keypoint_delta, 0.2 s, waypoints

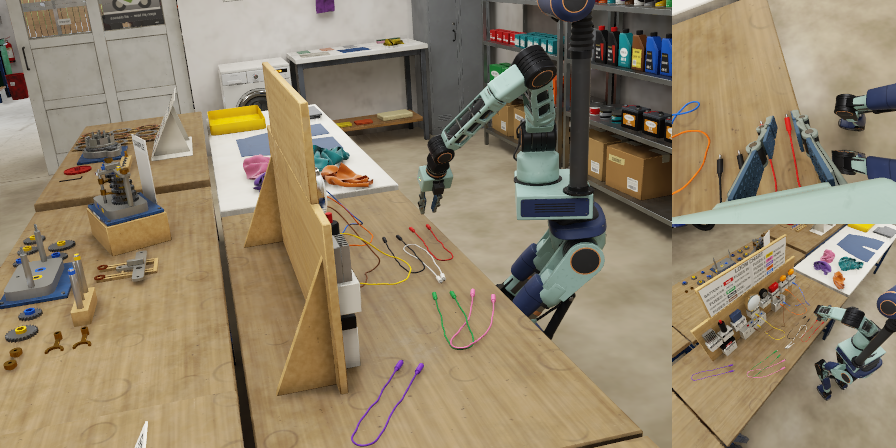R 228 774 2192, -11 82 56, 98 0 18, 28. Base. Camera 855, -3 34 94, 100 10 0

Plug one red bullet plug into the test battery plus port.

R498522501503499502503499500 B500500500
